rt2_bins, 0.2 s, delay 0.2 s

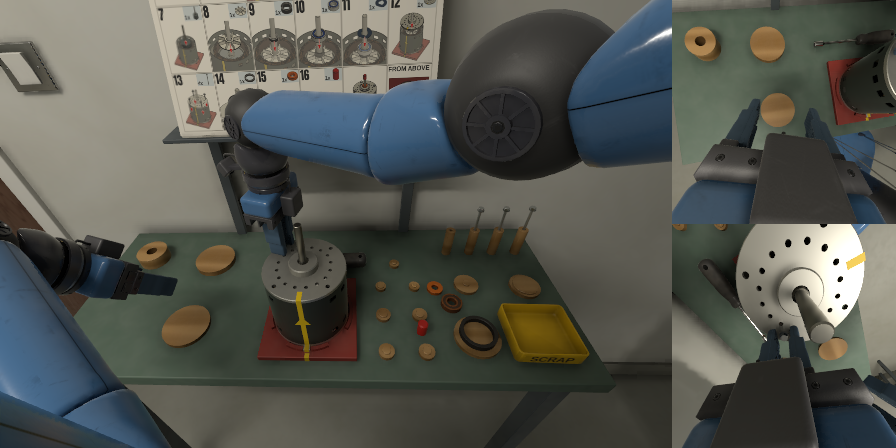R 518 235 940, 0 0 -100, -92 39 0, 18. L 454 445 936, 53 -22 -82, -39 -92 0, 66. Base. Camera 105 140 1314, 77 -1 -64, -5 -100 -5

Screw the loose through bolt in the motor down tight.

0 128 128 128 128 128 217 207 128 128 128 128 128 128 77 128 128 128
